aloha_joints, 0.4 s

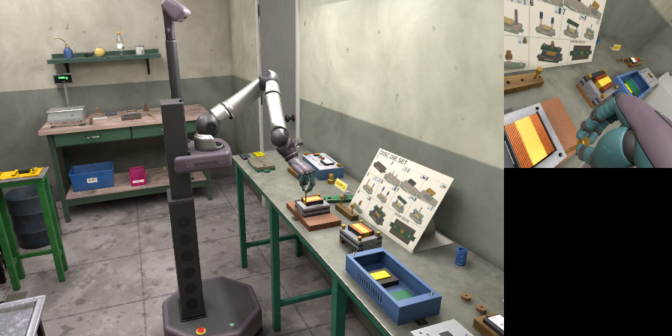R joints -5 60 -64 117 -61 -34 102, 401 -350 1004, 2 -3 -100, 55 -83 4, 4, tips 15 36 124, 23 54 125, 5 57 125, -10 43 56, -22 42 51. Torso joints 814. Base. Camera -168 -1754 1625, 22 92 -33, 97 -25 -4
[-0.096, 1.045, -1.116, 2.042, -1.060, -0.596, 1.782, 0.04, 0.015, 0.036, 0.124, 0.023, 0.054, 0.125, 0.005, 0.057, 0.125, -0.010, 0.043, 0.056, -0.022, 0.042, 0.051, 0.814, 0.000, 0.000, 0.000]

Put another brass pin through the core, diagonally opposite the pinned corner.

[-0.090, 1.084, -1.098, 2.039, -1.007, -0.594, 1.773, 0.00, 0.015, 0.047, 0.121, 0.022, 0.049, 0.123, 0.005, 0.050, 0.122, -0.010, 0.042, 0.056, -0.021, 0.042, 0.051, 0.814, 0.000, 0.000, 0.000]
